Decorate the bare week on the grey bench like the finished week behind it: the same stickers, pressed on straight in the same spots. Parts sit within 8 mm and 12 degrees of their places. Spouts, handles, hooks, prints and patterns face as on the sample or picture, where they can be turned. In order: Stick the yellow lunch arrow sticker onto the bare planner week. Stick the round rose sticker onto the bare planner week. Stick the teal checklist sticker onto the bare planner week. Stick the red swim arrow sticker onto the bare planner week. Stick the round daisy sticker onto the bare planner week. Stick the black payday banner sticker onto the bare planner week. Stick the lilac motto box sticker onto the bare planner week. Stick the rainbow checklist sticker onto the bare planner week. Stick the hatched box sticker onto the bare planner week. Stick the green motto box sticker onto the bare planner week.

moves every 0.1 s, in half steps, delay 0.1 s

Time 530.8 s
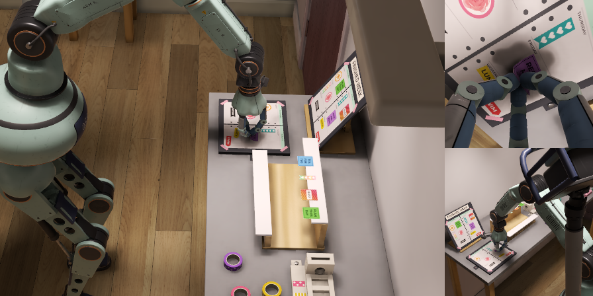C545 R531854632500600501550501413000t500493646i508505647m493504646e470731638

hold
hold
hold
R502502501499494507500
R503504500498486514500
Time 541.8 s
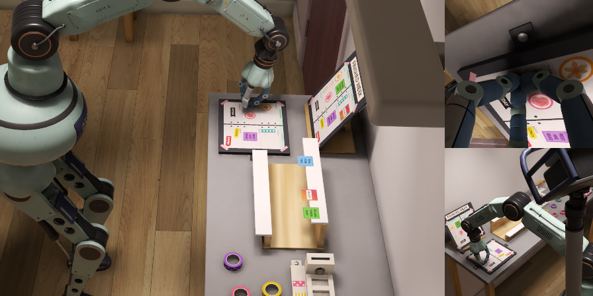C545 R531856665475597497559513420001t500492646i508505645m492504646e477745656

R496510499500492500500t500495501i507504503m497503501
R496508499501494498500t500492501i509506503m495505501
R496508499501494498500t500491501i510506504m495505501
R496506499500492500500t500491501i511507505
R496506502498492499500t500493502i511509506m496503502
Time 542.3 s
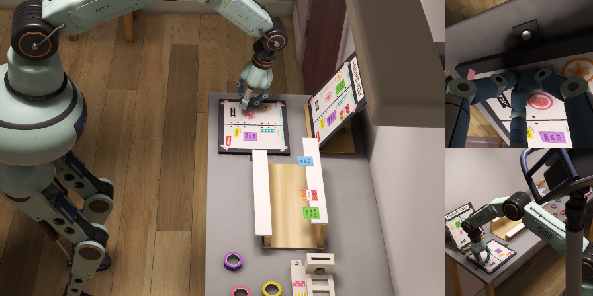C545 R531856664476597496563512424009t500487645i511504643m489506645e477745656

R496506502500494497500t500494501i508508505m496503501
R496506499501492498500t500499500i510507506
R495506496501490498500t500499500i513508506m494503501
R494506495500492497500t500499500i514509506m497501500
R493508496501494496500t500497500i517511506m497501500
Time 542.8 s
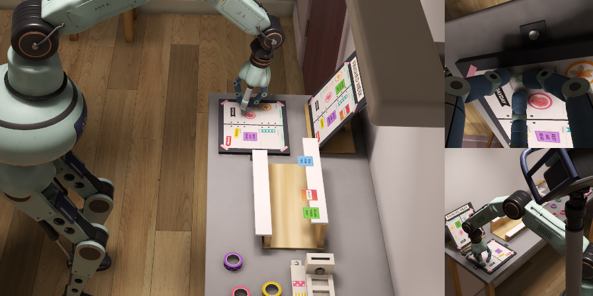C545 R530856664479598495569511429019t500481647i512506644m483510647e476742656

R491508498501496496500i517512506
R490508497i518512506
R494510498501500498500i518512505
hold
Ri517511505
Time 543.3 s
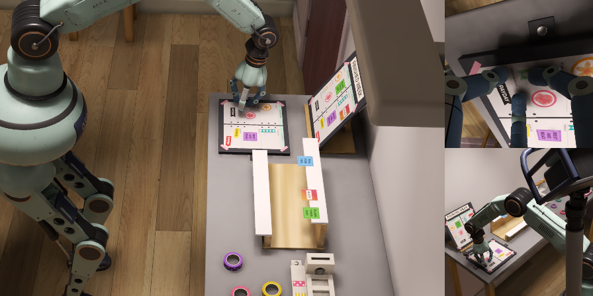C545 R528856664483598495572509431027t500478647i518510645m481511647e474739656

R501510498499500502500i517512506
hold
R501508498i517512506
R502490494498500499500i518513507
R507472485497502495500t500502500i507506505m502499500
R516464463493504484500t500503499i496498499m504498499
R522460440489506472500t500503499i488492495
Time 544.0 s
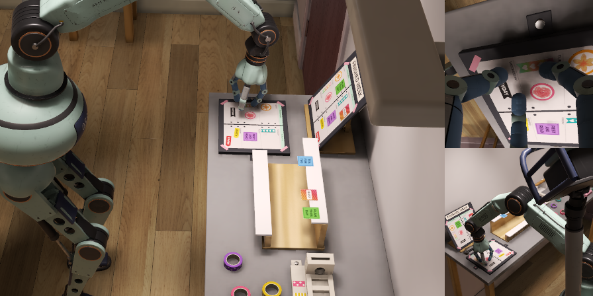C545 R529852661486599493571506430034t500479647i529518650m482511647e471734654

R524462426490508468500t500501500i491494497m500499500
R526466420492508467500m499500501
R527470416492506467500
R527472416493506465500m499501500
R527472413496506465500
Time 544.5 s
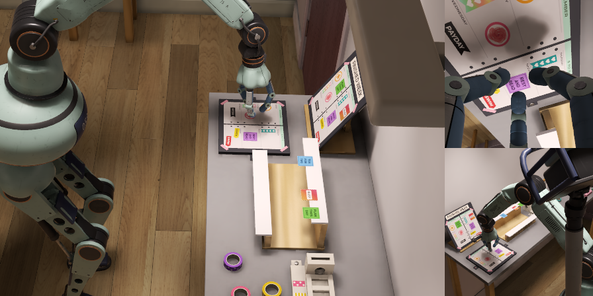C545 R537842639515598485564479426023t500480646i517511647m483510647e463721645

R527470410497506466500
R529470407497506466500
R528472408500506466500
R527476407503506466500
R524478404504504467500
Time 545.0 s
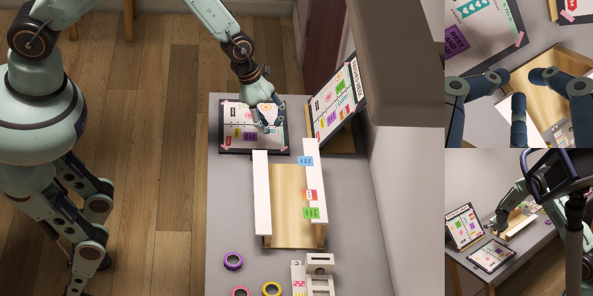C545 R545835617541589482551461423024t500480646i517510647m482510647e459717636

R521486402506504471500
R517492399508504472500
R514498397509502474500
R510502393512502473500
R506506395514500475500
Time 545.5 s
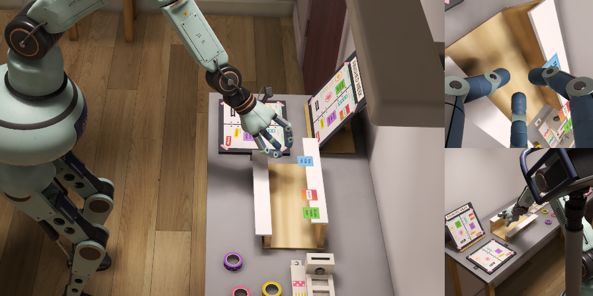C545 R550832588565575486535454418024t500480646i517510647m482510647e458720618

R506506397514500475500
R506508400512498473500
R506508403512496473500
R505508417510496479500
R504506440507496485500
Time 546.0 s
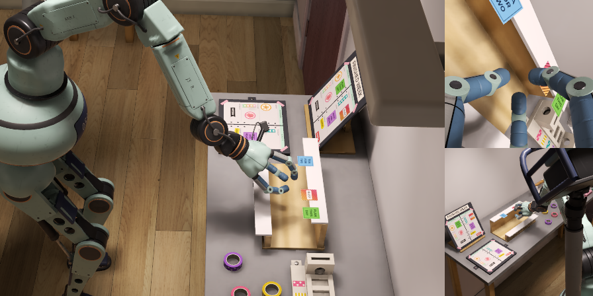C545 R552833563580560495527457414024t500480646i517510647m482510647e458730602

R502502470
R501500490501500496500
hold
R500500500500500500500
hold
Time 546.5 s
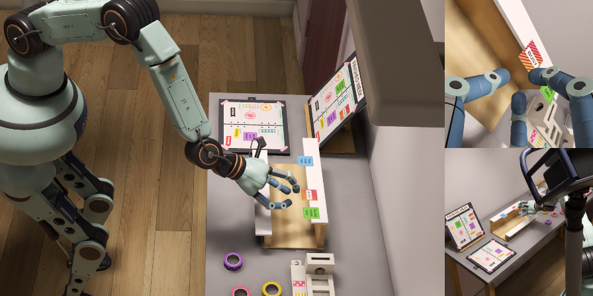C545 R553833555584554499525458413024t500480646i517510647m482510647e458735596

hold
R515504505500500497500
R527508505501498493500t500505500i496497500m504498500
R530510502500500494500
R524506499t500505500i495497500m504497500
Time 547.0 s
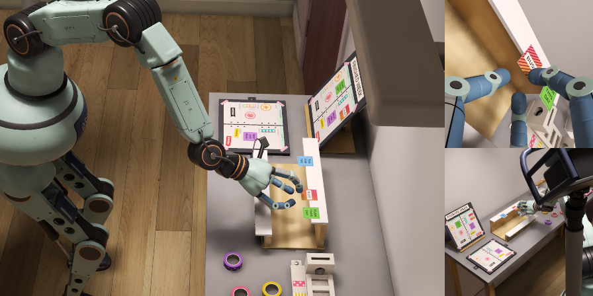C545 R556834556586552500525458413022t500482647i517510647m483510647e459738595

R517502501t500505500i495497500m505497500
R510498501t500505500i495497500m505497500
Rt500505500i495497500m505497500
Rt500505500i495497500m505497500
R500500500t500501500i499500500m505497500
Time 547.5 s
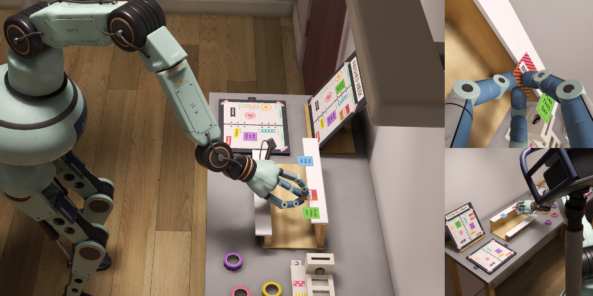C545 R560835556586551499524457413006t500490647i510506647m490506647e461740596

Ri500500499m505497500
Rt500504498i494496496m504498497
Rt500505498i492495497m504499497
R500498500i493496497m504498497
R498486499499500504500
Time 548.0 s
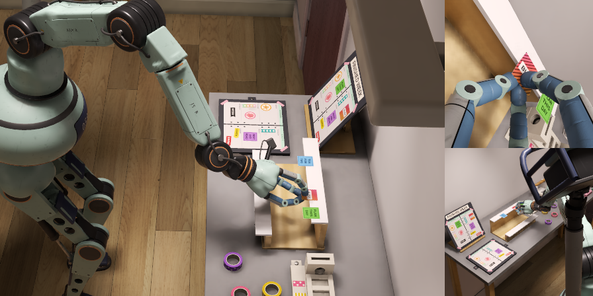C545 R560834556586551499524457413002t500491647i509505647m493504647e461740596

R497472500501500508500
R488454514497506510500
R480446533491512511500
R482458564487512512500
R486480588487510515500
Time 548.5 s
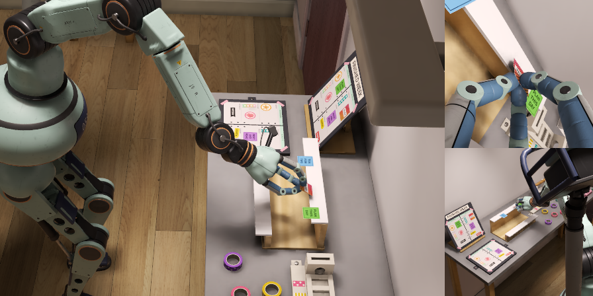C545 R557826559582557494523456413001t500492647i508505647m493504647e458730602

R488492600490508518500
R490496604492504519500
R491498606493502520500
R491500603496500520500
R491500600499498520500
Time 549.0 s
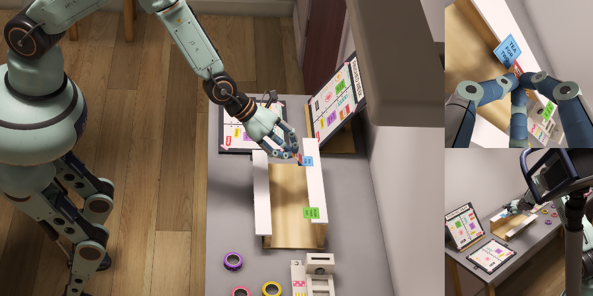C545 R554823585571568483526452416001t500492647i508505647m493504647e456717620

R491504597499496520500
R492518596502496523500
R492536593506496526500
R494558581509496529500
R494578569514496530500
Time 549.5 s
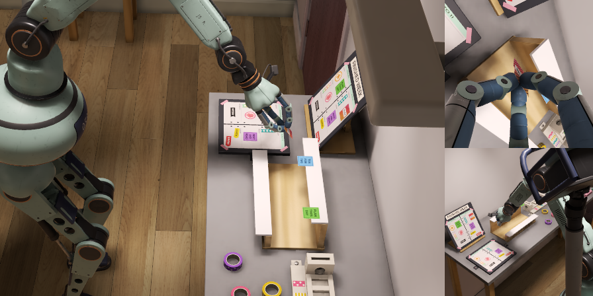C545 R551827611556581486537460417001t500492647i508505647m493504647e456714633

R496584554517498530500
R495582543518498528500
R491562526514498530500
R487542512508498533500
R483530504504500535500
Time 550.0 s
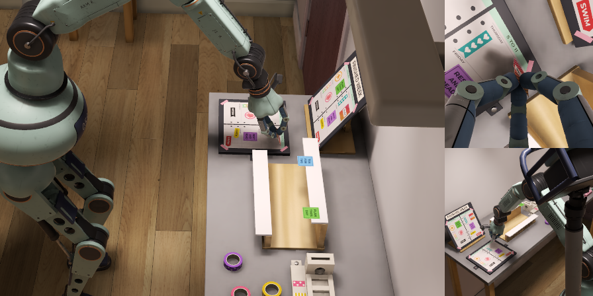C545 R549848625531595499548484414001t500492647i508505647m493504647e468728635

R484524500500500537500
R488522498497500534500
R491518498498500530500
R496510499500500518500
hold
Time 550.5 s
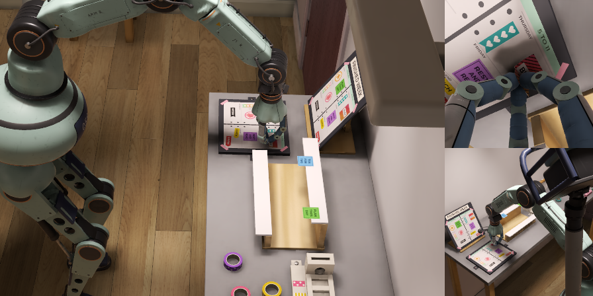C545 R544855626498600500551501414001t500492647i508505647m493504647e476742634

R500500500
hold
R500500500499500502500
R502502501499500507500
R504504501500498513500
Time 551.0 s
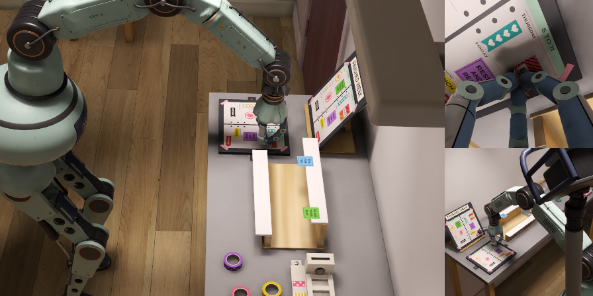C545 R544855626497600500551502414001t500492647i508505647m493503647e476742634

R507508501500496518500
R507512501499496523500i496497498m503499498
R504514501497496521500t500501499i499499499m501500499
R500512500499496517500t500499500i502501501m500501500
R497512500501496511500t500498500i503502501m498502500
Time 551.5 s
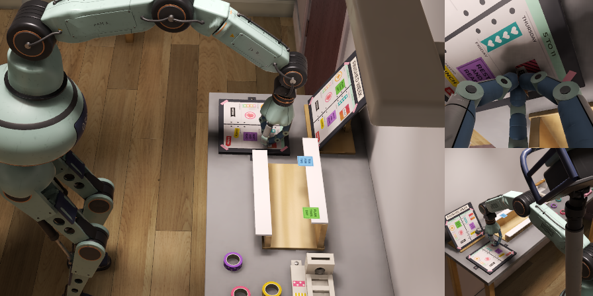C545 R545856626480598499552510415001t500492647i507504646m492503647e481755635

R497512500501496508500m499501500
R497512500499494504500t500496500i504503501m497503500
R496510499499492502500i505503502
R496510499500494500500t500495501i506504503m497504501
R496510499500494500500t500493502i508505504m495506502
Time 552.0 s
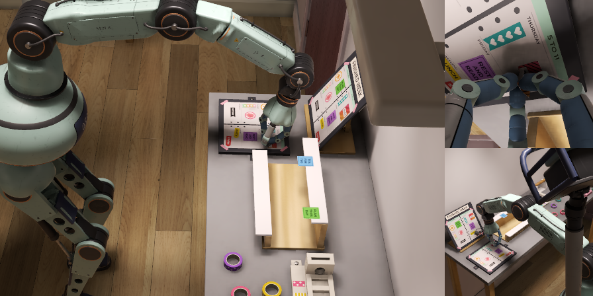C545 R545856626475597498557513418002t500490645i507504644m491503645e482760635

R496508499501494498500t500492502i509505504m494506502
R494508498501492498500t500492502i510506504m494507502
R494508498500492497500t500494502i511506505m495508502
R497508497498494499500t500498500i514507505m497504501
R497508497500492500500t500500499i514508505m498501500
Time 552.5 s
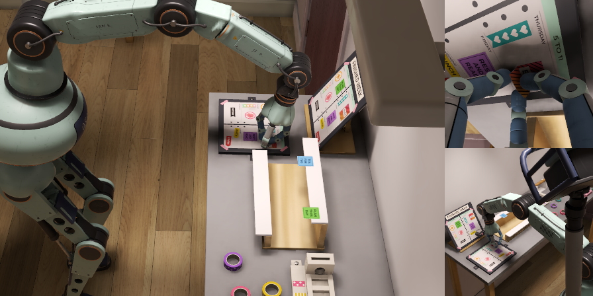C545 R544856626477597497561512422014t500482647i509505644m486509647e481757635

R496508499501490498500t500498499i517510505m496502499
R494508498501492496500i518511506m497501500
R493508496501492496500t500496500i521512506m496501500
R493508496i521513506m498500500
R491508498501498496500i521513506
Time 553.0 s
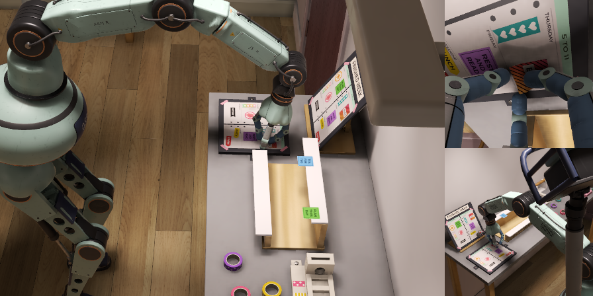C545 R543856625480598495567510427022t500480646i514507644m482511647e480753636

Ri520513506
Ri520513506
hold
Ri520513506
R501508498
R503492497503500500500i521513507
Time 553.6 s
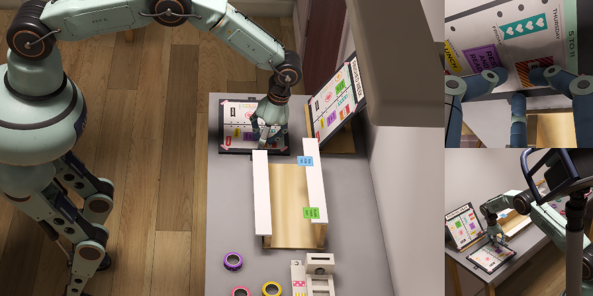C545 R542856625482598496568509427027t500478646i518510644m481511647e479750635

R504472493507502498500t500502500i510507505m502499500
R508458478516502493500i497498500
R511450465526502485500i487492497
R512450455528502479500i491494496m502499499
R513452451528504476500t500504499i492495496m505497498
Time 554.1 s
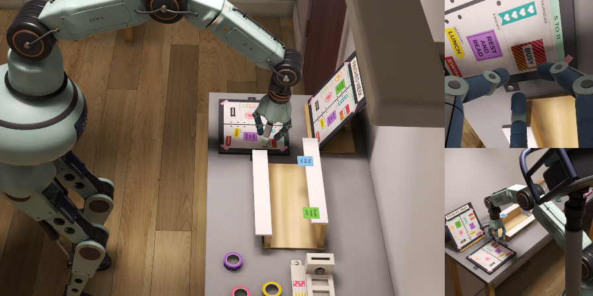C545 R544847621488599507568513428029t500480646i524514648m482510647e476744630

R512456449526504475500t500501500i496498499m501500500
R511458447526504472500m499501501
R511462444523506470500t500498501
R511468438520506470500
R507478433516508469500t500499500
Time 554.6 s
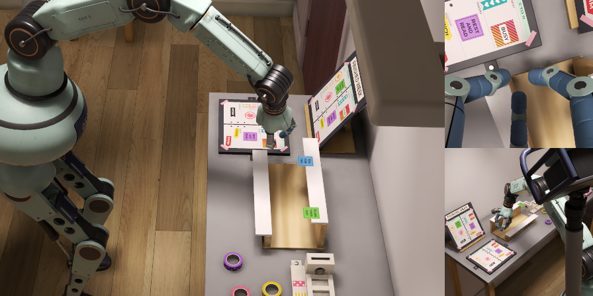C545 R548834606517593532569512428023t500481647i517510646m483510647e467734614

R506488429514510468500
R503496426512512468500
R502502420509514468500
R502504418503514469500
R503506416500516469500
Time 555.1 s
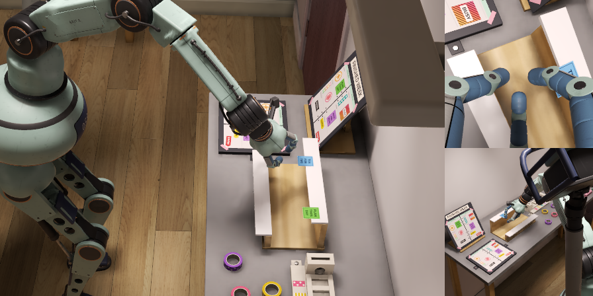C545 R550831585547580538563500422023t500480647i517510646m483510647e461734602

R502508415496518468500
R502506415492520469500
R503506416488520471500
R505506415485520474500
R505506415481522476500
